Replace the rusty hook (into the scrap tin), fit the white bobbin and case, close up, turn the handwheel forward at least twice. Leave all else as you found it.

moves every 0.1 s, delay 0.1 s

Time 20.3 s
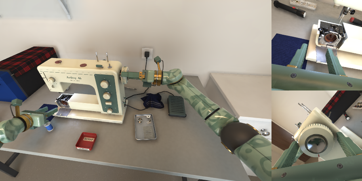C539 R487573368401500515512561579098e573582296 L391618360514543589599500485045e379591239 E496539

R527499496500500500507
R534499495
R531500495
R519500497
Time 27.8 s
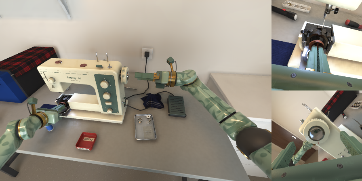C539 R501573366401500515512561579105e583583292 L401619366512538592599501486002e388598243 E496539

L499497494
hold
hold
hold
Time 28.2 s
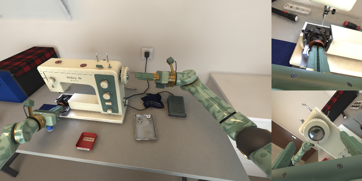C539 R501573366401500515512561579105e583583292 L401618364512536593599501486002e387599240 E496539

R517507497 L498490486
R534515493 L497480472500501500500
R545517484503501499500 L502476464494506501500
R546514475507503498500 L509479465488511503500
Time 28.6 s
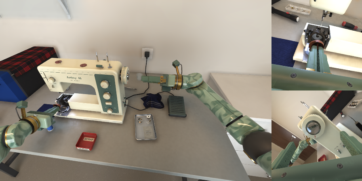C539 R510577364401500515512560579105e587584290 L400613356513536592599501485002e384598235 E496539

R547513471510506496500 L518485469482517506500
R547513468510507495500e542511454 L526491472479521508500
R547512468510509494500 L532491471479525510500
R547512468510510493500 L535490468481527511500
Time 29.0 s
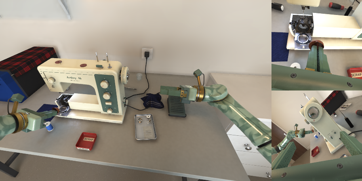C539 R529583352403504524523549584105e604588274 L408608344529559575592504462002e370580233 E496539

R547512468510512492500 L538488464484529511500
R547512469510513491500 L539486463486530509500
R546512470509514490500 L541485462488532508500
R544511472508514490500 L541486463490532507500
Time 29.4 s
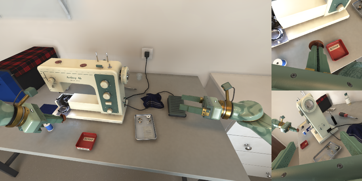C539 R548588339410512542544532584105e620586251 L423603330543578545568505427002e367569240 E496539

R542511474508514489500 L535496468492527505500
R541511474507515488500 L527508474494521503500
R540510475506515488500 L516522485496513501500
R539509476506515488500e498493448 L506528494
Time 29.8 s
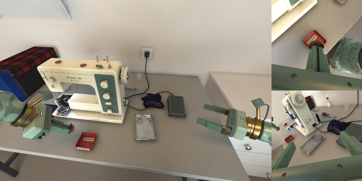C539 R565593328423520561564515575105e628578228 L436603317549585521539500408002e368568246 E496539

R536509479505514489500 L501521499
R530507482504512490500
R519504490502507494500
R508502496501503498500
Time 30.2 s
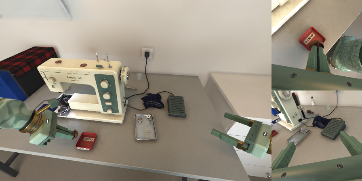C539 R578596320439526574577500564105e627575209 L437610317550585519537499407002e369571246 E496539

L500500500
R500499500
L501501500
L504510504
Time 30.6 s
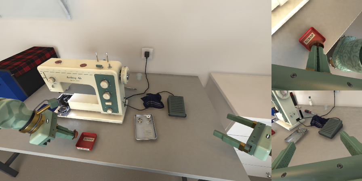C539 R579596319440526575578500563105e626575207 L437610317549585519537499407002e369571246 E496539

R500500500 L508520509
L511526511
L511526511
L507523507
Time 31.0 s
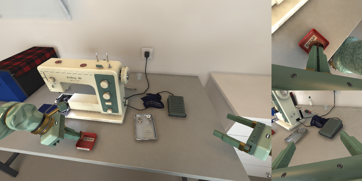C539 R579596319440526575578500563105e626575207 L441619321550585519537499407002e372575249 E496539

L504520504
L501518501
L500516499501500501510
L500510499501500501506
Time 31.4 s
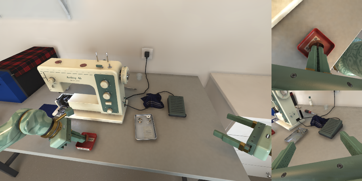C539 R579596320440526575578500563105e626575207 L442627322549585519537499407002e376580250 E496539

hold
hold
L500497500
L500488500
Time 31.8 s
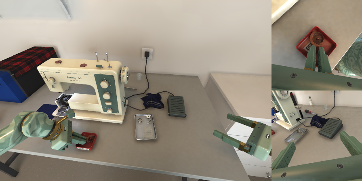C539 R579596320440526575578500563105e626575207 L442629322549585520537500407007e376581250 E496539

L500478500
L500473500
L499474500
L500483499
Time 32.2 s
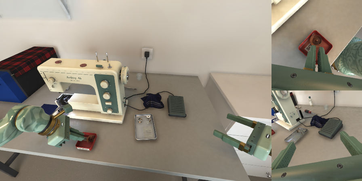C539 R579596320440526575578500563105e626575207 L442621322549585520537500407007e375578251 E496539

hold
hold
hold
R508500489 L497483501500498499500
R518500478 L493466503501495499500
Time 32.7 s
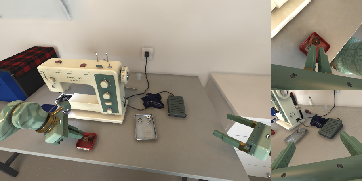C539 R579596320440526575578500563105e626575207 L442618322549585520537500407007e374576251 E496539

R526499468 L485457506503489498500
R529499465 L479458508504484497500
R530500464 L474459510505482496500
R530500463 L474459510505482495500
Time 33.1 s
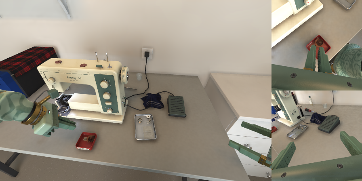C539 R588596308440526575578500562105e619577194 L436603325548583530550502414007e370570249 E496539

R530500462 L474459510506483494500e490488483
R530500463 L474459510506483494500
R526500469 L474459509506483493500
R520500476 L474459510506483493500
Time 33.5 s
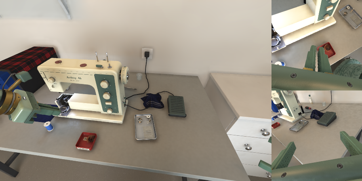C539 R601596293440526576578500562105e612575182 L426586329544576548571503429007e366564243 E496539

R511500486 L477464508505485493500
R504500495 L481470507504488494500
L489483504503493497500
L496493502
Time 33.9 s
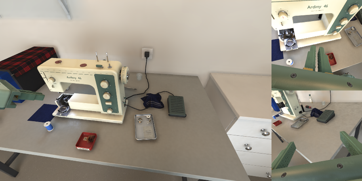C539 R606596286440526575578500562105e609574179 L416571332540568562584500446007e363559238 E496539

hold
hold
hold
B502504499
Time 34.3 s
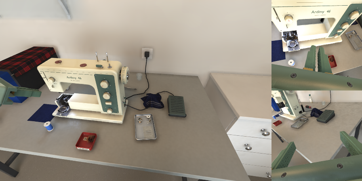C539 R606596286440526575578500563105e609574179 L415569333538567563586500448007e363558238 E496539

B504510498
L499501500 B508518496
B511525494
B514532492
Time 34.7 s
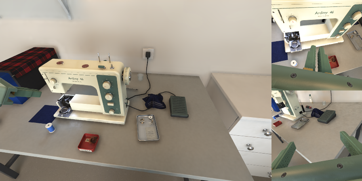C539 R606596286440526575578500563105e611574179 L415569333538567564585500448007e364558237 E496539

B517539491
B520544490
B523550489
B524554487
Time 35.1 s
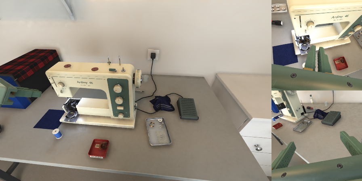C539 R606596286440526575578500563105e612574179 L415569333538567564585500448007e365558236 E496539

B526559486
B528563485
B530565485
B531567484
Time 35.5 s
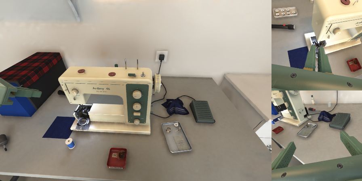C539 R606596286440526575578500563105e613574178 L415569333538567563585500448007e366558236 E496539

B531568484
B530568484
B531568484
B530567484
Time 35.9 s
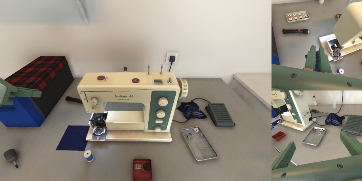C539 R606596286440526575578500563105e613574178 L415569333538567563585500448007e366558236 E496539

B529565485
B527561486
B526557487
B523552488
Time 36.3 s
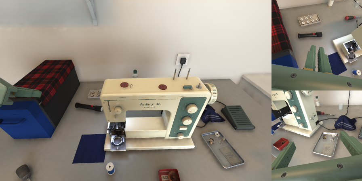C539 R606596286440526575578500563105e613574178 L415569333539567563585500448007e366558236 E496539

B521547489
B518541490
B516535492
B513528494
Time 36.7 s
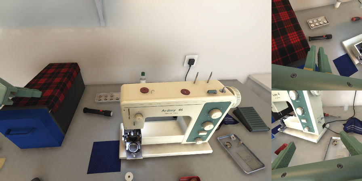C539 R606596286440526575578500563105e612574179 L415569333539567563585500448007e365558236 E496539

B509521495
B505513497
hold
hold
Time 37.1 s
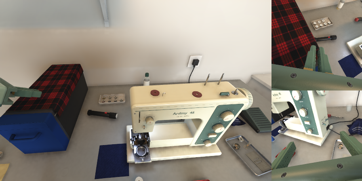C539 R606596286440526575578500563105e610574179 L415569333539567563585500448007e364558237 E496539

hold
E506499
E525496
E555491
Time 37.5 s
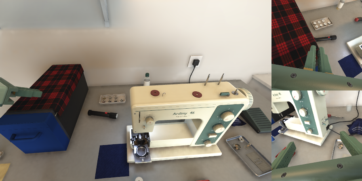C539 R607596285440526576579500562105e609574178 L416569333539567563585500447007e363558239 E496539

E589485
E620479
E641475
E650474
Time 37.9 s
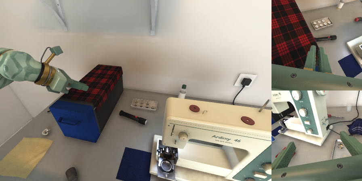C535 R620597242472526592596500529105e583575141 L459570355559567545560500420007e376560286 E517535

E648475
E632477
E606482
E571488
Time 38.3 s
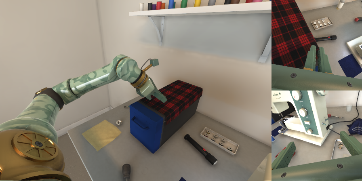C529 R606600170529526592595500470105e519578108 L538573355574567503505500400007e430562345 E552529

hold
hold
hold
hold
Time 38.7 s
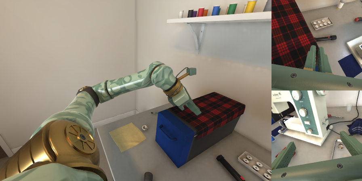C527 R594600151545526585588500453105e497578106 L560573345573567490486500401007e453563355 E562527

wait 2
L499498501499499500500
L495492505495496503500
L490484510491493507500
L486477514489491509500
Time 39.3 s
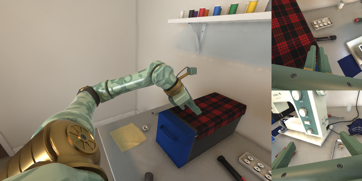C527 R594600151545526585588500453105e496578106 L560572346573568489488497401007e453562355 E563527

L483472516489490511500
L479467520489490512500
L477463522489491514500
L475461524490491515500
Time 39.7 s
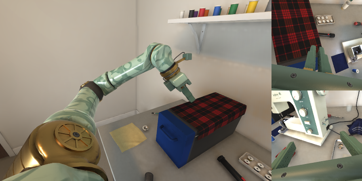C527 R594600151545526585588500453105e496578106 L553561353563576487503481402007e456557357 E563527

L474460525491492516500
L473465524493492516500
L474475523494492516500
L476501521494492517500
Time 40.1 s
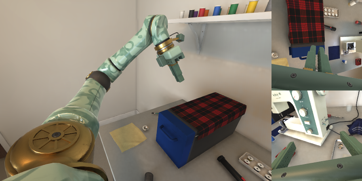C527 R594600151545526585588500453105e496578106 L543546363547587483520471406007e464546358 E563527

L478528520494492517500
L480547519496492517500
L481552517497493516500
L482553515497493516500
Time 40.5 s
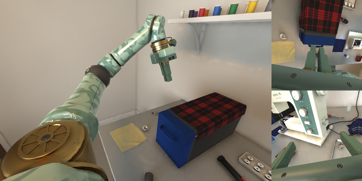C527 R594600151545526585588500453105e496578106 L534554371528594480538470412007e463542358 E563527

L481553515498493516500
L481553516498494516500
L482551516499494516500
L482552516499494516500
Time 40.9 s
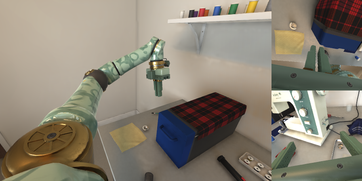C527 R594600151545526585588500453105e496578106 L526576378508597478552477418007e461547358 E563527

L482552515500494516500
L482551515500495516500
L482552515501495515500
L485551513501496513500
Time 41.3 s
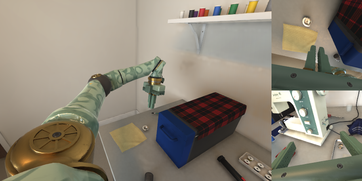C527 R594600151545526585588500453105e496578106 L519598384487596477563490423007e465552358 E563527

L488549510501497510500
L494544505
L498538501
L500522500501500500500
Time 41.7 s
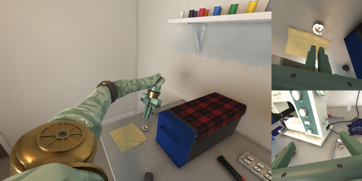C527 R593600151545526585588500453105e496578106 L514618388474594476567500426007e471559357 E563527

L500507500
hold
hold
hold
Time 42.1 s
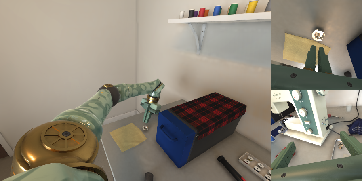C527 R594600151545526585588500453105e496578106 L514624388474594477567500426007e472562357 E563527

L500500500
L500507499
L501519498
L501523498
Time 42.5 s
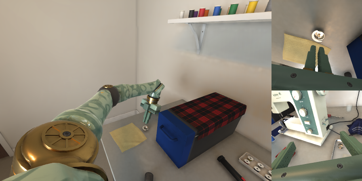C527 R594600151545526585588500453105e496578106 L514626388474594477567500426007e472562357 E563527

L501517499
L500510500
L499508500
L500507500
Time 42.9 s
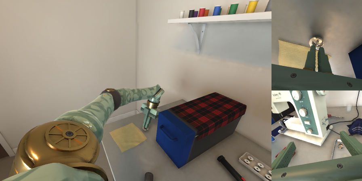C527 R594600151545526585588500453105e496578106 L515633388474594477567500426007e473566356 E563527

L500506500
L500504500
hold
hold
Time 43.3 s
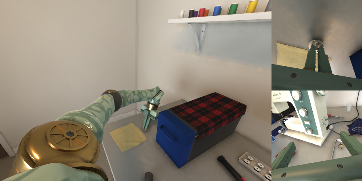C527 R594600151545526585588500453105e496578106 L515635388474594477567500425007e474567356 E563527

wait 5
L499499501
L499500501
L500500501
hold
hold
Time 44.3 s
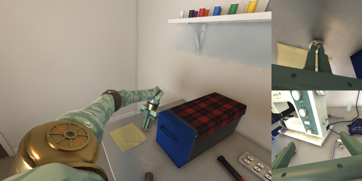C527 R594600151545526585588500453105e496578106 L514635388474594477567500426007e474567356 E563527

hold
L500500500500501500493
hold
hold
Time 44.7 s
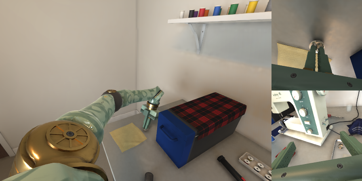C527 R594600151545526585588500453105e496578106 L515635388474594477566500425003e474567356 E563527

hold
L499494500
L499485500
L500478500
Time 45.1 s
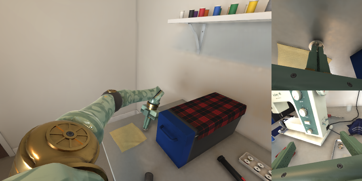C527 R593600151545526585588500453105e496578106 L514634388474594477566500425002e474566356 E563527

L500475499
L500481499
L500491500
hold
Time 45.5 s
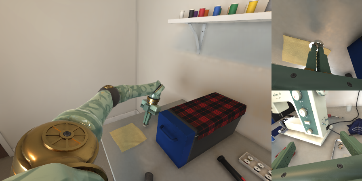C527 R594600151545526585588500453105e496578106 L514626388474594478566500425004e472562357 E563527

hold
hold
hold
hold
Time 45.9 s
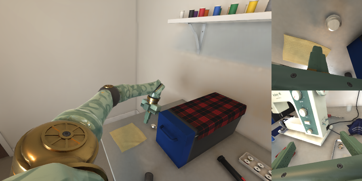C527 R594600151545526585588500453105e496578106 L515625388474594477566500425000e472562357 E563527

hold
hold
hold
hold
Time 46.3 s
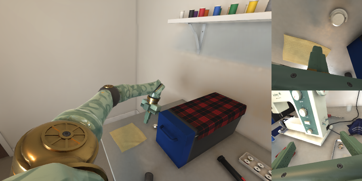C527 R594600151545526585588500453105e496578106 L515625388474594477566500425000e472562357 E563527

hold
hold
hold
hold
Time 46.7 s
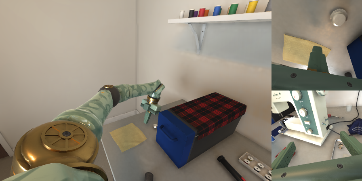C527 R594600151545526585588500453105e496578106 L515625388474594477566500425000e472562357 E563527

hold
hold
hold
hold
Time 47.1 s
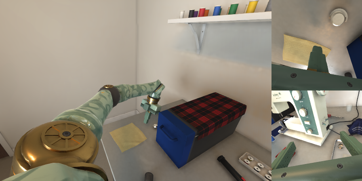C527 R594600151545526585588500453105e496578106 L515625388474594477566500425000e472562357 E563527

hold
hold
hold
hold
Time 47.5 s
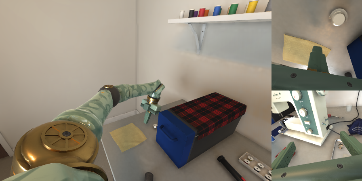C527 R594600151545526585588500453105e496578106 L515625388474594477566500425000e472562357 E563527

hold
L502502500506501493510
L504505501511501486512
L505505501515501482500
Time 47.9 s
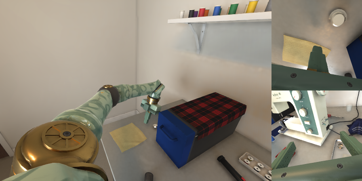C527 R593600151545526585588500453105e496578106 L515626388477595480566500424000e469562357 E563527

L507504501516501480507
L508503501517501479500
L507503501516501479506
L507503501516501479500
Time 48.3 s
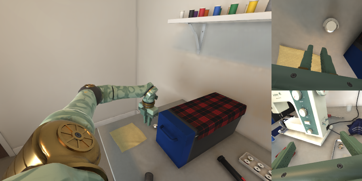C527 R594600151545526585588500453105e496578106 L517628389503600503564500423019e452560355 E563527

L508502501515502480500
L505500499510501487500
L502500499
hold
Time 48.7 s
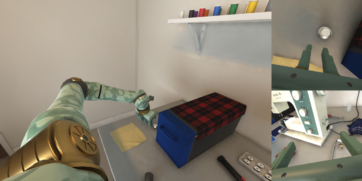C527 R594600151545526585588500453105e496578106 L520629389528594521563499422025e441552353 E563527

hold
hold
hold
hold
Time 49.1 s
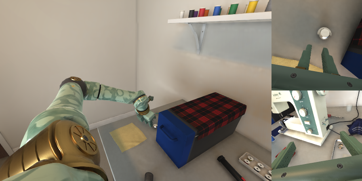C527 R594600151545526585588500453105e496578106 L520629389529593522563499422025e441552353 E563527

Le499503499
hold
Le497509498
L501499500500501500500
